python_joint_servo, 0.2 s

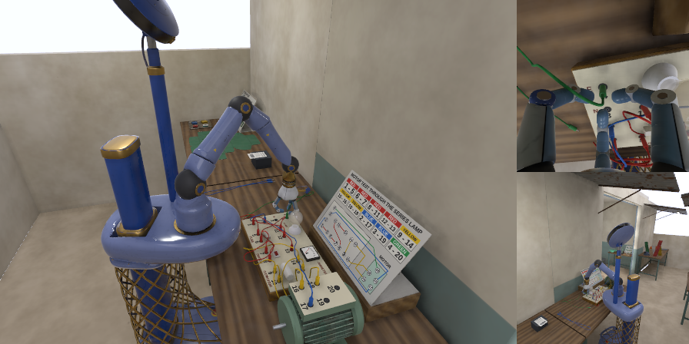R joints -54 44 -27 110 34 35 115, 429 233 86, 0 0 -100, -36 -93 0, 28, tips 0 -22 132, 19 11 132, -19 11 133. Torso joints 586. Base. Camera 338 -886 909, -4 88 -48, 100 4 1
arm.servo_j([-0.937, 0.761, -0.471, 1.922, 0.592, 0.603, 2.016])
arm.gripper.move(0.028)
arm.move_thumb(0.000, -0.022, 0.132)
arm.move_index(0.019, 0.011, 0.132)
arm.move_middle(-0.019, 0.011, 0.133)
torso.move(0.586)
base.move(0.000, 0.000, 0.000)

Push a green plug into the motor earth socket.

arm.servo_j([-0.966, 0.711, -0.507, 1.930, 0.560, 0.647, 2.042])
arm.gripper.move(0.029)
arm.move_index(0.020, 0.011, 0.132)
